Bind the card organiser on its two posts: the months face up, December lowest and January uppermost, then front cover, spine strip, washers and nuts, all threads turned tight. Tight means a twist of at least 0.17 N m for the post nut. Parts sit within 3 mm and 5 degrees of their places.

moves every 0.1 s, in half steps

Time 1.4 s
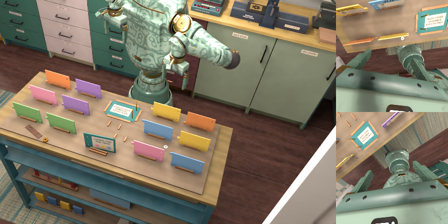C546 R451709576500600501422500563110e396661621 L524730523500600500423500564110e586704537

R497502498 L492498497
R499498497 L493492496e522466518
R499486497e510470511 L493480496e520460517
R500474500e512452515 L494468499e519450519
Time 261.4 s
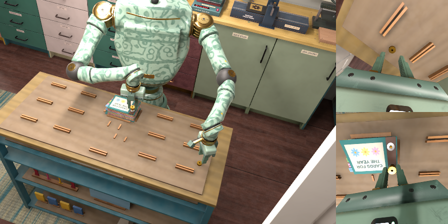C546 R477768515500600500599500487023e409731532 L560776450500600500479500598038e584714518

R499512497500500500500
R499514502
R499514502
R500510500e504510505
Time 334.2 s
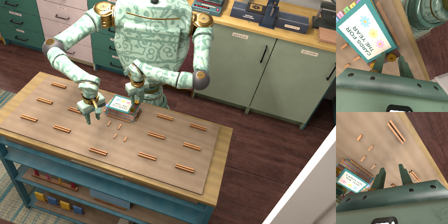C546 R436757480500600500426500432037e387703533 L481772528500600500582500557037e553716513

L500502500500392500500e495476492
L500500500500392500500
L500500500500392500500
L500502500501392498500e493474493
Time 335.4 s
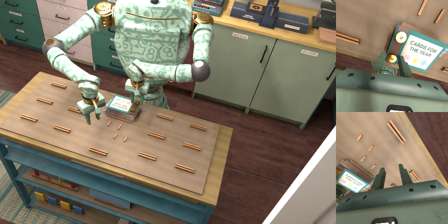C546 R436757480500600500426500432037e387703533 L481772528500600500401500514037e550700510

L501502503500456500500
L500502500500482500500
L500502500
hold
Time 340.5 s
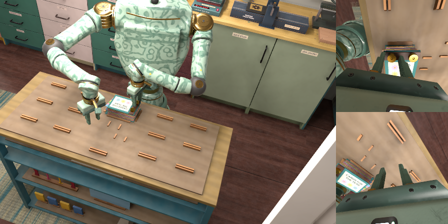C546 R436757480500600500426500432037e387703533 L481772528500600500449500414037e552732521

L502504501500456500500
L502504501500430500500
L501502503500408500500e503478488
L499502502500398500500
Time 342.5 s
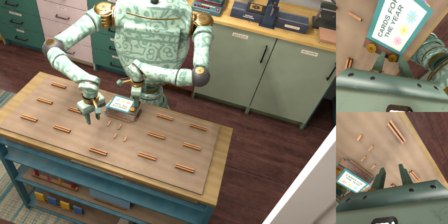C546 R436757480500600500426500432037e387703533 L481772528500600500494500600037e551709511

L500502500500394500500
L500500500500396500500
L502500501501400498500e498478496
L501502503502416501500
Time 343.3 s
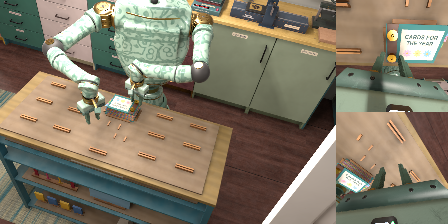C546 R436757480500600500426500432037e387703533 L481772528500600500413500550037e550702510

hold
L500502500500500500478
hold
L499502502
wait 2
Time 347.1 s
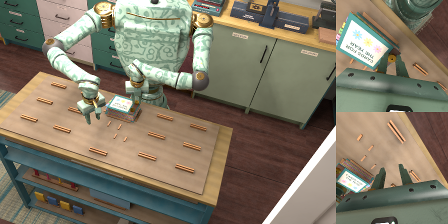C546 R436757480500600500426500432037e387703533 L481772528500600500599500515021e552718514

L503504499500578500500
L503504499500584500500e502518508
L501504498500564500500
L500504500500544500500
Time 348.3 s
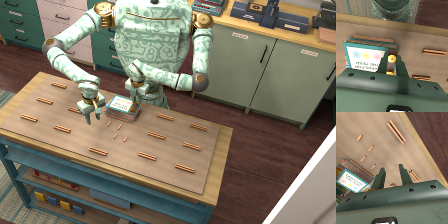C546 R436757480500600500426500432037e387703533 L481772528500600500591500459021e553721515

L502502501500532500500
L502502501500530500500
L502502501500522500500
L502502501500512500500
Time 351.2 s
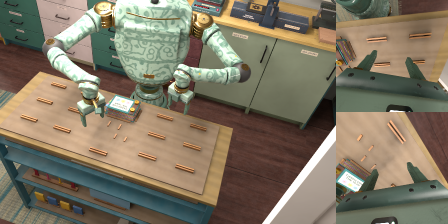C546 R436757480500600500426500432080e387703533 L532757506499600500581501441080e602711527

hold
hold
hold
hold
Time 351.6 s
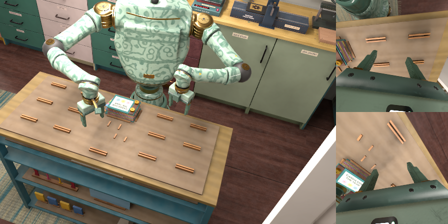C546 R436757480500600500426500432080e387703533 L532757506500600500581500441080e602711527

hold
hold
hold
hold
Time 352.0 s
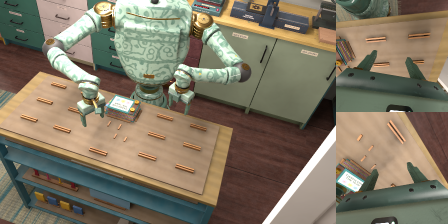C546 R436757480500600500426500432080e387703533 L532757506500600500581500441080e602711527

done
